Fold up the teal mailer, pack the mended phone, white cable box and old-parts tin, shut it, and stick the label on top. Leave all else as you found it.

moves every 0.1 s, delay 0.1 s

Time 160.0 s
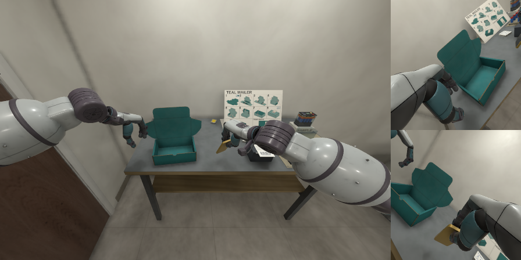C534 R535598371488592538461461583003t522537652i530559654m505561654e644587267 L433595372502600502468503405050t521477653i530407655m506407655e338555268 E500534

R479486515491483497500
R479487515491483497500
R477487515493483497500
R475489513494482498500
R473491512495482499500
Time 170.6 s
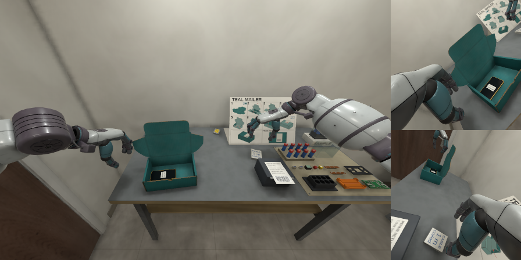C535 R588606388498600500406498533074t521510654i530605655m506605655e644571277 L425595344502600508476508403050t521477653i530407655m506407655e327548240 E500534

hold
hold
hold
hold
hold
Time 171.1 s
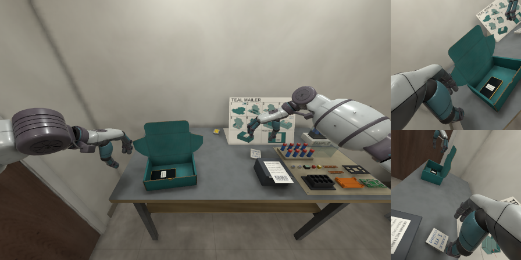C534 R588605388498600501406498533074t521510654i530605655m506605655e644571278 L425595344502600508476508403050t521477653i530407655m506407655e327548241 E500534

hold
hold
R500502500
R500512499
R500522497
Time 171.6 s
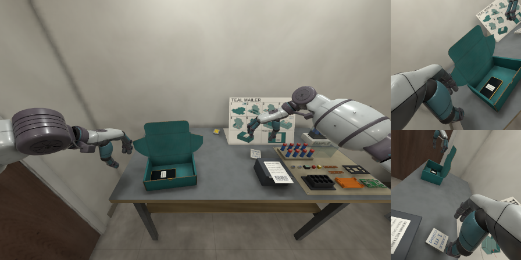C534 R588605388498600501406498533074t521510654i530605655m506605655e644571278 L425595344502600508476508403050t521477653i530407655m506407655e327548241 E500534

R500528496
R500528496500501500500
R500528496
R500528496
R500528495e502507494
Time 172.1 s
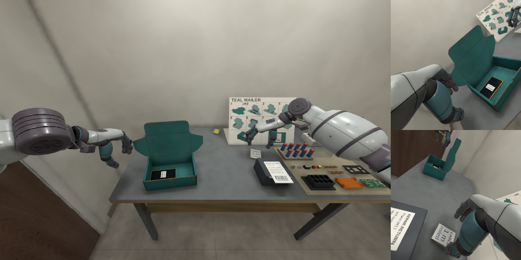C534 R588619387498600501406498534074t521510654i530605655m506605655e644577275 L425595344502600508476508403050t521477653i530407655m506407655e327548241 E500534

R500527496
R500522498
R500517499
R500514500
R500513500
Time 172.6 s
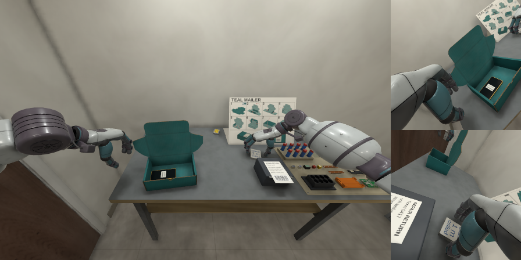C534 R587631385498600501406498534074t521510654i530605655m506605655e644581273 L425594344502600508476508403050t521477653i530407655m506407655e327548241 E500534

R500508500
R500504500
hold
Rt500500499
Ri500499500m500498500
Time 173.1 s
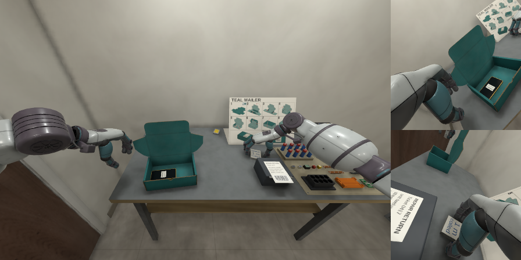C534 R588634385499600501406499534074t521510654i530605655m506605655e644582273 L425595344502600508476509403050t521477653i530407655m506407655e327548242 E500534

Rt500504500i500496500m500495500
Rt500508501i500492500m500491500
Rt500511501i500490500m500489500
Rt500512500i500489500m500489500
Ri500494500m500494500
Rt500510500i500494500m500494500
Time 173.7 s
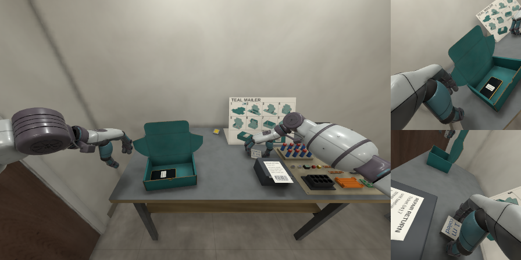C534 R588634385499600501406499534059t521514654i530594655m506593655e644582273 L425594344502600508476509403050t521477653i530407655m506407655e327548242 E500534

Rt500511500i500495500m500496500
Rt500502499i500497499m500499499
Rt501506499i499496499m500499499
Rt501511498i499493498m500497498
Rt501514499m500497499
Rt501514499i500492499m500496500
Rt501514499
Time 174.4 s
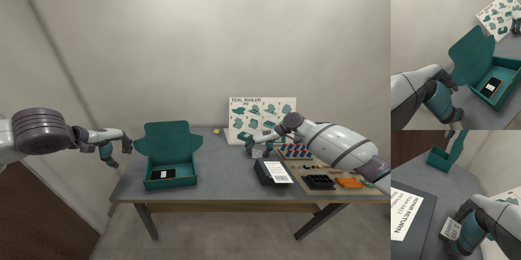C534 R588634385499600501406499534051t521517653i529588654m506588654e644582273 L425594344502600508476509403050t521477653i530407655m506407655e327548242 E500534

hold
Rt501515499m500496499
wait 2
R499481500
R499459500
R499445500e506479503
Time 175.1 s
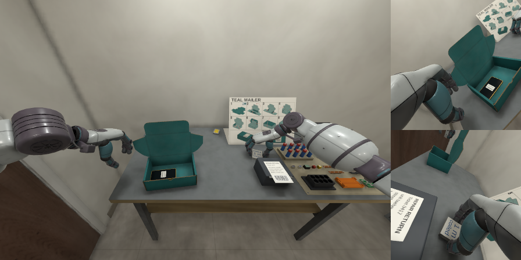C534 R587632385499600500406499534050t521518653i530588655m506588655e644581273 L425595344502600508476508403050t521477653i530407655m506407655e327548241 E500534

R496447498e505479504
R484456491e504484502
R470468484
R460483478
R456493476
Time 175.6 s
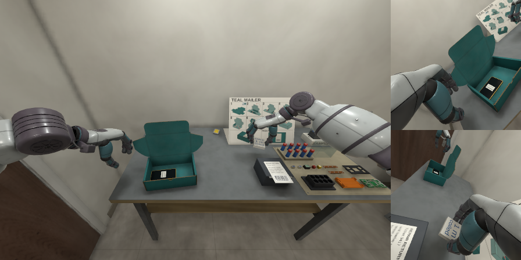C534 R581607381499600501406498534050t521518653i530588655m506588655e646572274 L425595344502600508476508403050t521477653i530407655m506407655e327548241 E500534

R454499475
R453499474e499503500
R453500474e497502503
R453499475e495503505
R453499474499499501500e494504507
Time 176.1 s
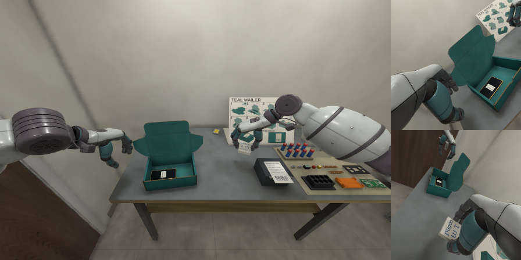C534 R556605368499600501406499534050t521518653i530588655m506588655e646574273 L425595344502600508476508403050t521477653i530407655m506407655e327548241 E500534

R453499475
R452500477500498501500
R450499481500496501500
R448499487500494500500
R447500492500492500500
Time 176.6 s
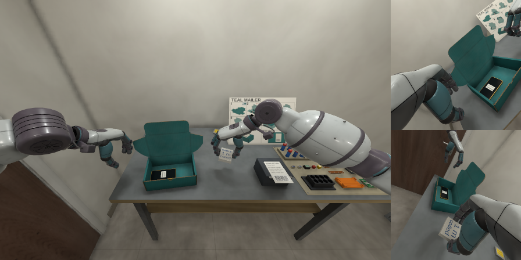C534 R530605356498600501405498531050t521518653i530588655m506588655e640577280 L425595344502600508476508403050t521477653i530407655m506407655e327548242 E500534

R447501494500490501500e467507531
R447500495500490501500
R447499495500490500500
R447499495500490500500
R447500495500490501500
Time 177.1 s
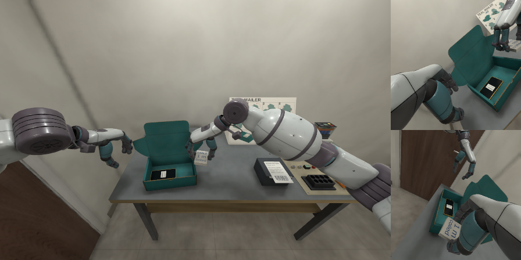C534 R502605353499600500401499514050t521518653i530588655m506588655e621581297 L425595344502600508476508403050t521477653i530407655m506407655e327548242 E500534

R446500495500490501500e457502526
R447500496500490500500
R448502496501491500500
R455513499500492501500
R465520503500494501500
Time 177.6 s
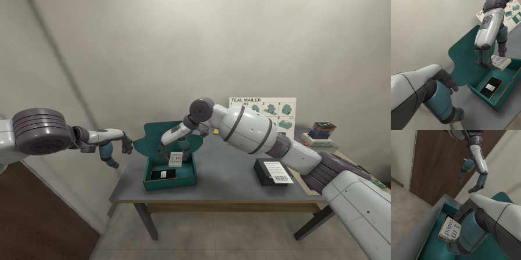C534 R474606351499600500400499496050t521518653i530588655m506588655e598583312 L425595344502600508476508403050t521477653i530407655m506407655e327548242 E500534

R481516504
R494506501501499500500
hold
hold
hold
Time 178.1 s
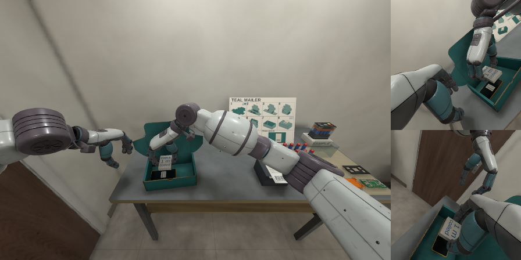C534 R464611352499600500401499490050t521518653i530588655m506588655e589586314 L425595344502600508476508403050t521477653i530407655m506407655e327548241 E500534

hold
R501516502
R501531502t500514498i500491498e502512494
R501538501e502515493
R500534502e501515493
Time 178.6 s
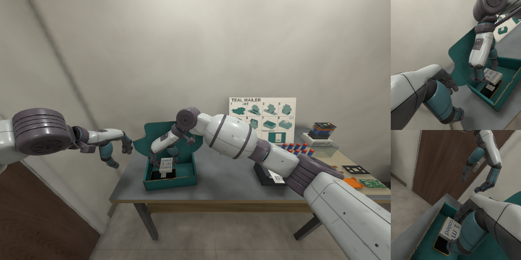C534 R464618353499600500401499490050t521518653i530588655m506588655e589589313 L425595344502600508476508403050t521477653i530407655m506407655e327548242 E500534

R500526501e500512494
R500515501
R500510500
R500510499
hold
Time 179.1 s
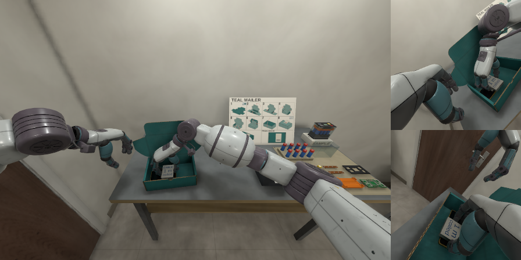C534 R464630353498600500401498490050t520518653i530588655m506588655e589594310 L425595344502600508476508403050t521477653i530407655m506407655e327548241 E500534

hold
R500501500
hold
Rt501510499i500494499m500497499
Rt500504500i500498500m500499500
Rt500499500i500501500m500501500
hold
Ri500501500m500501500
Rt500499500i500501500m500501500
Rt500497500i500503500m500503500
Rt501494500i500510500m500508500
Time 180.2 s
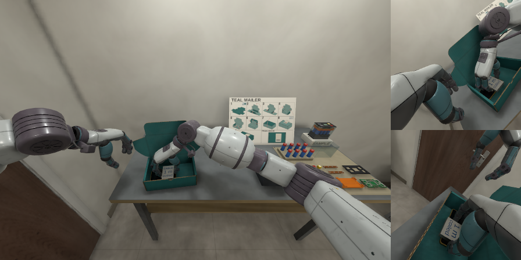C534 R464631353498600500401498490054t520515653i530589655m506590655e589595310 L425595344502600508476508403050t521477653i530407655m506407655e327548241 E500534

Rt501496500i500514500m500509500
Rt501499500i500513499m500507500
R500497500t500503500i500508499m500505500
R500477498t500504500i500499500
R500455497t500504500i500496501m500501500
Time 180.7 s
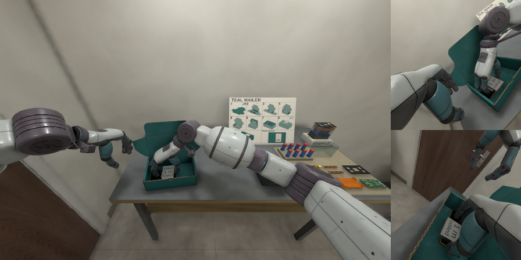C534 R464630353498600500401498490069t521513653i530605654m506600655e589595310 L425595344502600508476508403050t521477653i530407655m506407655e327548241 E500534

R500444496e501473513
R500448495i500498500m500499500e500474512
R500467497i500499500e499484507
R500489499e499494502
hold
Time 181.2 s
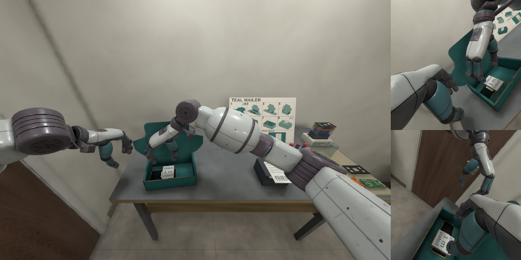C534 R464607351498600500401498490064t521516653i530600655m506600655e590584315 L425595344502600508476509403050t521477653i530407655m506407655e327548242 E500534

hold
R523499501500504500500t500498500i500502500m500502500
R546497501500509500500t500495500i500505500m500505500
R557496501500512501500
R557497501500512501500e551497474
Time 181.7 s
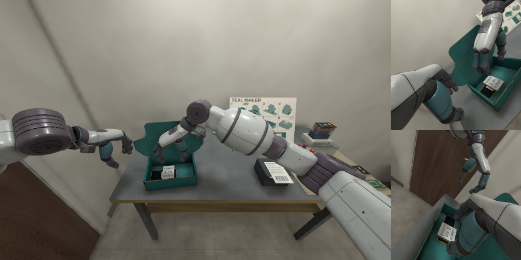C534 R477607351498600500400498499070t521513653i530603655m506603655e599584311 L425595344502600508476509403050t521477653i530407655m506407655e328548241 E500534

R556498502499512500500e549494473
R554497503499513499500e546493472
R551499505499515499500e541493471
R547499508500517500500e537493472
R541499511500518500500
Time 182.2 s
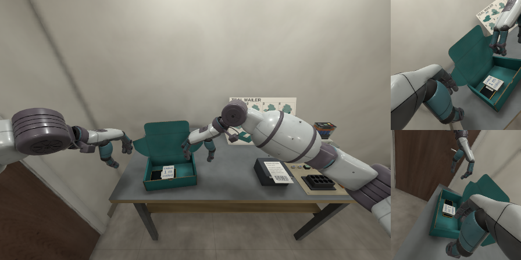C534 R505606353498600500403498524073t521511653i530605655m506605655e624582296 L425595344502600508476509403050t521477653i530407655m506407655e327548241 E500534

R535501512500519499500
R529500514500519499500
R525501515500519500500
R523501515500519500500
R522501515500518500500
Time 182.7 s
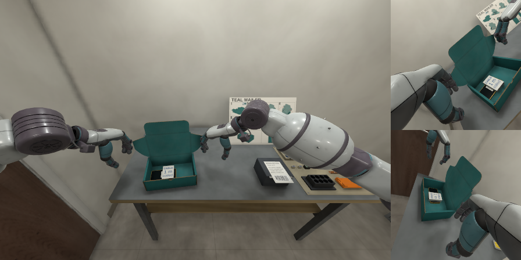C534 R522605359498600501417498556073t521511653i530605655m506605655e636579285 L425595344502600508476509403050t521477653i530407655m506407655e327548241 E500534

R522501515501518499500
R521501516501519499500
R519501517500519500500
R518501519500519500500
R515502521501519499500e499498502
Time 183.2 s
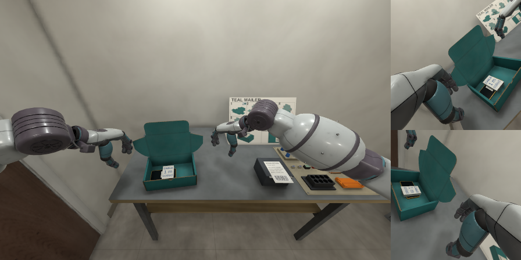C534 R533606368498600501442498581073t521511653i530605655m506605655e639578281 L425595344502600508476509403050t521477653i530407655m506407655e327548241 E500534

R512502522501519499500
R509502525500519499500
R506504528500519499500
R500504532501518499500
R497504536501518499500
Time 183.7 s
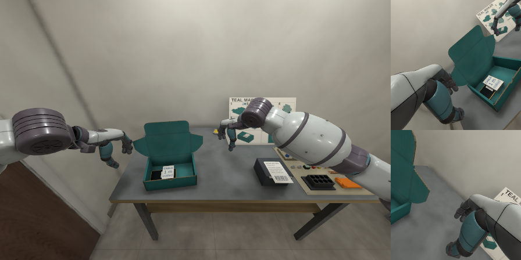C534 R539608381499600501474499596073t521511653i530605655m506605655e635579285 L425595344502600508476508403050t521477653i530407655m506407655e327548242 E500534

R494504538501519500500e472503526
R493504539501519500500
R492505540501519499500
R492505541500519499500
R493506544500519499500
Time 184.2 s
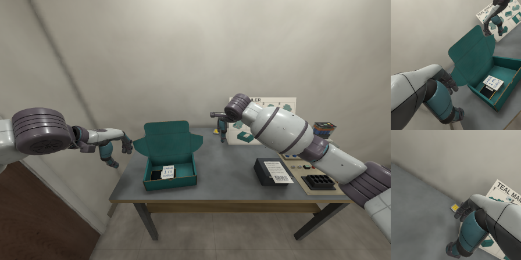C534 R537610402499600501508499600073t521511653i530605655m506605655e621582298 L425595344502600508476508403050t521477653i530407655m506407655e327548242 E500534

R494507548501518499500e460496527
R496510551501515498500e460494525
R499512552501511498500e460494523
R502514553501507499500e461494520
R504513549502505499500e465492517
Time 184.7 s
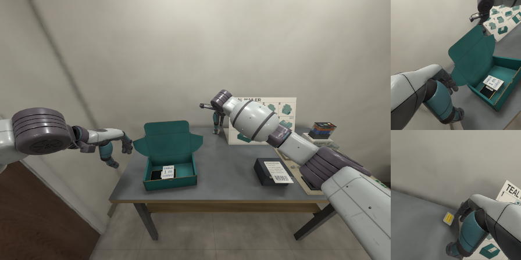C534 R536615428500600500535500594073t521511653i530605655m506605655e600580312 L425595344502600508476508403050t521477653i530407655m506407655e327548242 E500534

R503508531
hold
hold
hold
hold
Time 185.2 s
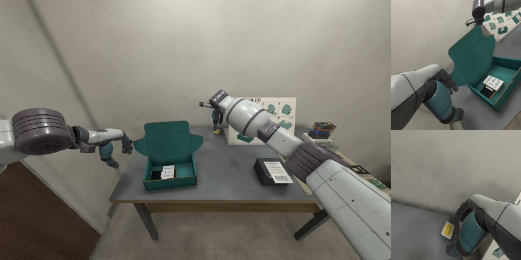C534 R537618439501600502538498593073t521511653i530605655m506605655e590578317 L425595344502600508476508403050t521477653i530407655m506407655e327548242 E500534

R500501501
R501507504t500499500i500501500m500501500
R503516508
R504524512
R504527513m500501500
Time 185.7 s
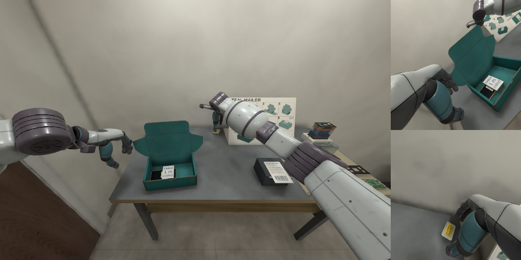C534 R538622441501600502538498593075t521510653i530606655m506606655e589579317 L425595344502600508476508403050t521477653i530407655m506407655e327548242 E500534

R502524510
R501518505
R500514501
R500514500
R500511500
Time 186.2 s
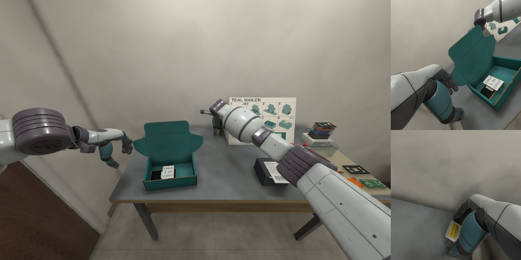C534 R539633445501600502538498593075t521510653i530606655m506606655e584582318 L425595344502600508476508403050t521477653i530407655m506407655e327548242 E500534

R500506500
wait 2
Rt501504500i500497500m500496500
Rt501507500i500494500m500493500
Rt501510500i500491500m500490500
Rt501512500i500490500m500489500
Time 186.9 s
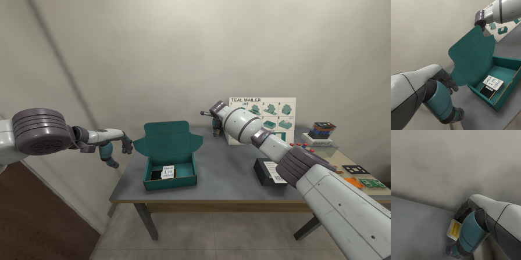C534 R539634445501600501538499593071t521511653i530603655m506603655e584583318 L425595344502600508476509403050t521477653i530407655m506407655e327548242 E500534

Rt501512500i500489500m500489500
Rt501511500i500494500m500495500
Rt500505500i500494500m500495500
Rt501503499i500497499m500499499
Rt501508499i500495499m500498499
Rt501513499i500493499m500497499
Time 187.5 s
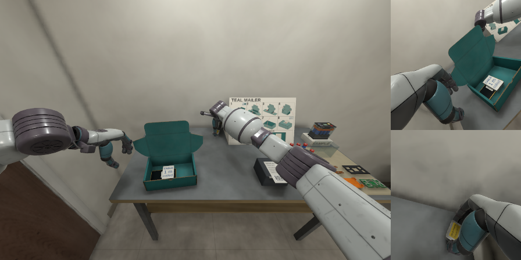C534 R539634445501600501538499593053t521517653i530591655m506590655e584583318 L425595344502600508476509403050t521477653i530407655m506407655e327548242 E500534

Ri500494499
Rt501514499i500492499m500496499
Rm500495499
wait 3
R498481494e510492500
R496460485e519487499
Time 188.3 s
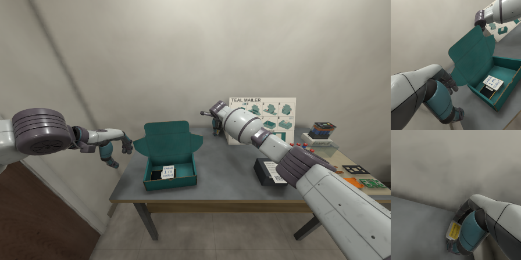C534 R539634445501600501538499593051t521518653i530590655m506589654e584583317 L425595344502600508476509403050t521477653i530407655m506407655e327548242 E500534

R494453471501499500500e528490494
R494462459500497500500
R495472451499495500500
R496479448499493500500
R499486446498489500500e540502478
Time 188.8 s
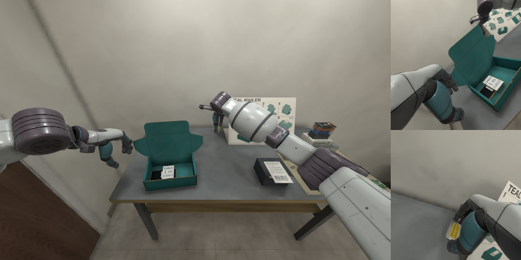C534 R536614425501600503533497594051t521518653i530590655m506589655e598581313 L425595344502600508476509403050t521477653i530407655m506407655e327548241 E500534

R502487446498484501500e543499475
R505490449498481501500e543499473
R507493454498480500500e539499473
R508494457498480500500e536498473
R507495459499480501500e534496473
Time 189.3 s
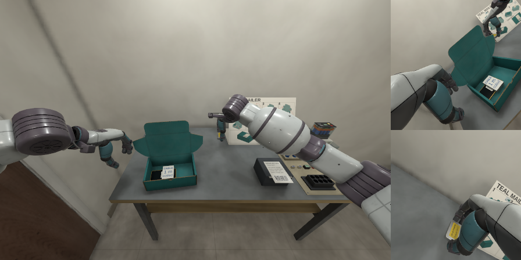C534 R537609399501600503503497600051t521518653i530590655m506589655e619582299 L425595344502600508476509403050t521477653i530407655m506407655e327548241 E500534

R506496459499480501500e533495473
R505495460498480501500e529494474
R501495464498480501500e524494478
R497495468499480501500e519494482
R493497471499480500500e514496486
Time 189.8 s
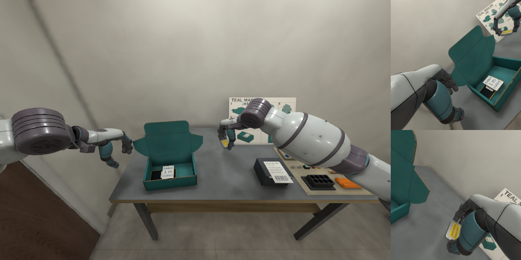C534 R538607378500600503467498594051t521518653i530590655m506589655e635579285 L425595344502600508476509403050t521477653i530407655m506407655e327548241 E500534

R489497474499480500500e509495491
R485498477499480501500
R483498479499480501500
R481498481499480500500
R479498483499480500500
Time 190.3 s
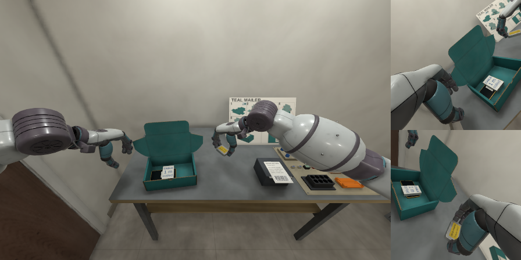C534 R531606366499600502435498576051t521518653i530590655m506589655e639578281 L425595344502600508476508403050t521477653i530407655m506407655e327548241 E500534

R478499484499480500500
R477499484499480501500
R475498485499480501500
R474498485500480500500
R470499485500480500500
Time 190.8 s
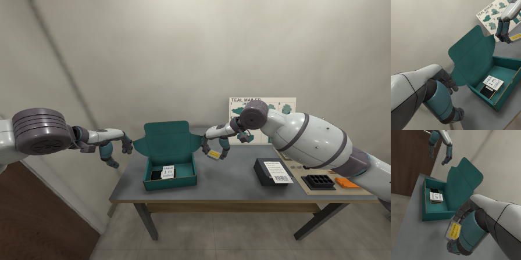C534 R519605357499600501412498548051t521518653i530590655m506589655e635579285 L425595344502600508476508403050t521477653i530407655m506407655e327548242 E500534

R466499487499480500500e478503521
R459499489499481500500e471503526
R452499491499482500500e463504530
R446500494499484500500e456505532
R444500498500486500500e451504532
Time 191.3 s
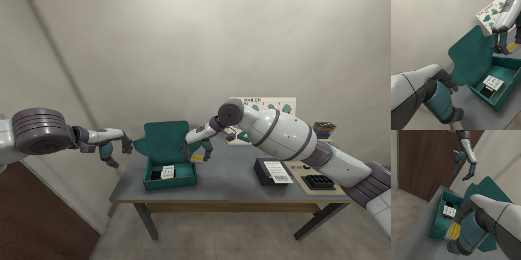C534 R497605352499600500401499514051t521518653i530590655m506589655e621581298 L425595344502600508476508403050t521477653i530407655m506407655e327548242 E500534

R443501499500487501500e450504529
R444502499500487501500e450503526
R451512502500489500500
R461520506501492500500
R478516505501496501500
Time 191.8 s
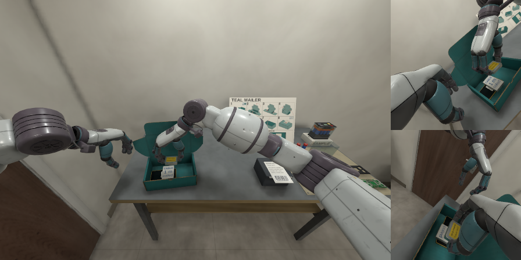C534 R469609352499600499400499492051t521518653i530590655m506589655e595583313 L425595344502600508476508403050t521477653i530407655m506407655e328548242 E500534

hold
hold
hold
R500500500500500500500
hold
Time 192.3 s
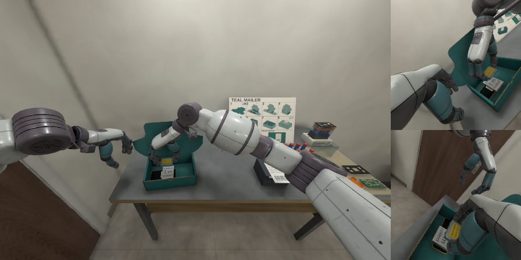C534 R465611353498600500401498489051t521518653i530590655m506589655e590586314 L425595344502600508476509403050t521477653i530407655m506407655e327548242 E500534

R500513501
R501534501
R502541501
R501527501
R500514501e502503498
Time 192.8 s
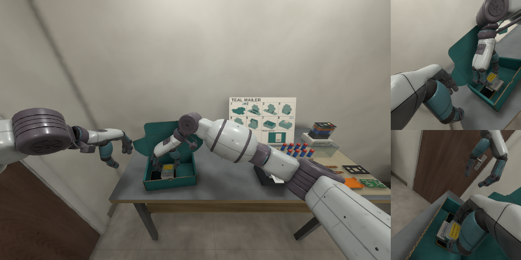C534 R466624354498600499401498489051t521518653i530590655m506589655e590591312 L425595344502600508476508403050t521477653i530407655m506407655e327548241 E500534

R500510500
R500507500
R500503500
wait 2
Rt501507499i500496499m500498499
Rt501500500i500499500m500499500
Rt500499500i500501500m500501500
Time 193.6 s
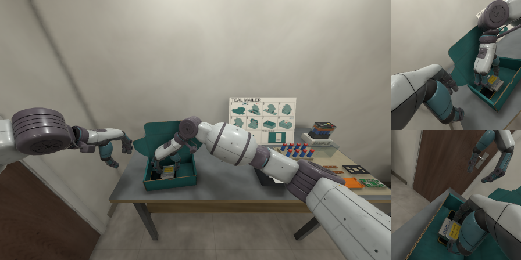C534 R466627354498600500401498489052t521517653i530590655m506590654e590592311 L425595344502600508476508403050t521477653i530407655m506407655e327548241 E500534

hold
Rt500499500i500501500m500501500
Ri500501500m500502500
Rt500495500i500506500m500505500
Rt500495500i500509500m500509500
Rt500497500
Rt500501500
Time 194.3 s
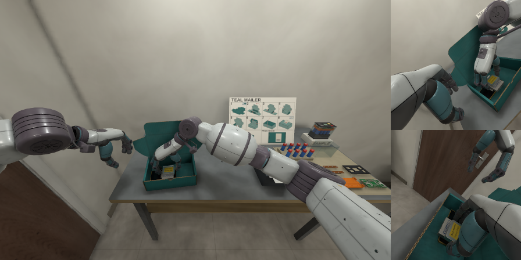C534 R466627354498600500401498489066t521512653i530598655m506598655e590592311 L425595344502600508476508403050t521477653i530407655m506407655e327548241 E500534

R500490499t500503500
R500471497t500504500
R500457495
R500453495
R501464496i499500500
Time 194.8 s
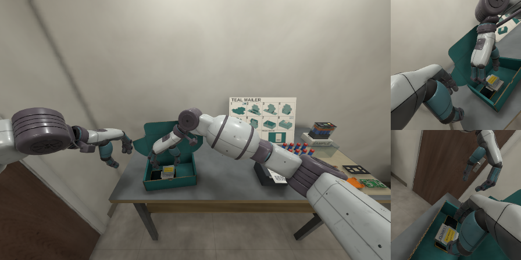C534 R466614352498600500401498489065t521515653i530601655m506600655e591588313 L425595344502600508476508403050t521477653i530407655m506407655e327548241 E500534

R500482499
hold
hold
hold
B496500500
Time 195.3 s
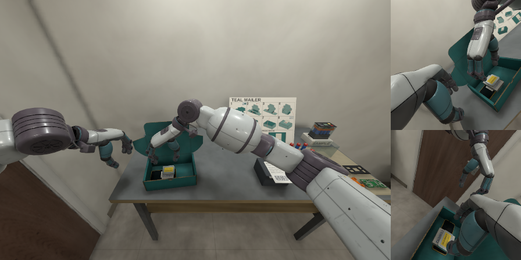C534 R466608352498600500401498489064t521516653i529601655m506600655e590584314 L425595344502600508476508403050t521477653i530407655m506407655e327548241 E500534

B485500500
B469501500
B455502500
B446502500
B443501499
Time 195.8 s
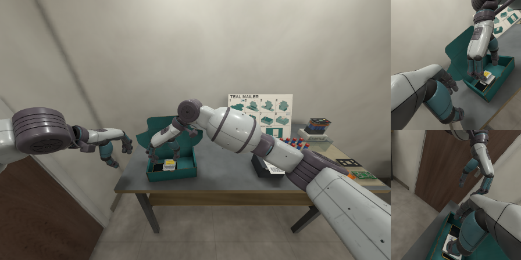C535 R466608352498600499401498489064t521516653i529601655m506600655e590584317 L425595344502600508476508403050t521477653i530407655m506407655e327548244 E500534

B447501499
B457501499
B471501500
B487501500
hold
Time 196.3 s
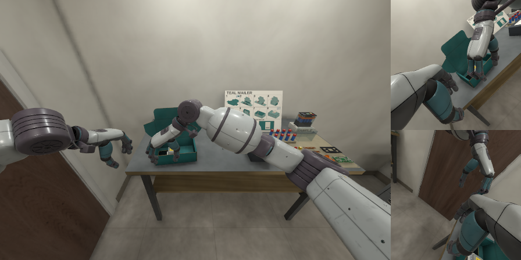C534 R466607352498600500401498489064t521516653i529601655m506600655e591585317 L425594345502600509476509403050t521477653i530407655m506407655e327548244 E500534

hold
hold
hold
hold
hold
